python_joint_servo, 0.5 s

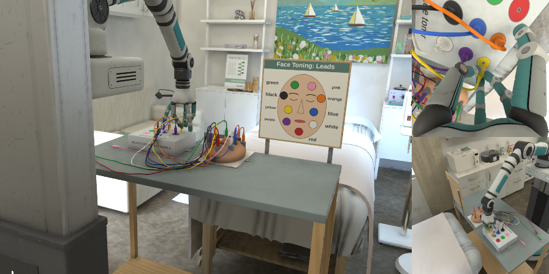R joints -7 66 67 0 46 32, 719 81 97, 0 0 -100, 91 -43 1, 8, tips 0 -11 146, 89 -29 145, 7 11 147, -7 10 146, -89 -29 145. Torso joints 877. Base. Camera -589 -612 430, 88 40 -25, 41 -91 3
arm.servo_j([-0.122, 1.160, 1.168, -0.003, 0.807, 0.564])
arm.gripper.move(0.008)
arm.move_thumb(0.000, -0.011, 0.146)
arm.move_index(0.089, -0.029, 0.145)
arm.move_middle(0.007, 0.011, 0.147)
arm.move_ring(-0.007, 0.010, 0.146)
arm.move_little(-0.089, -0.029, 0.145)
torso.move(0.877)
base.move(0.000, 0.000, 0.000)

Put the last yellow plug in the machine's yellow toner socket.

arm.servo_j([-0.130, 1.180, 1.147, -0.003, 0.808, 0.571])
arm.gripper.move(0.000)
arm.move_thumb(0.001, -0.007, 0.144)
arm.move_index(0.091, -0.030, 0.144)
arm.move_middle(0.003, 0.004, 0.142)
arm.move_ring(-0.005, 0.010, 0.145)
arm.move_little(-0.092, -0.030, 0.144)
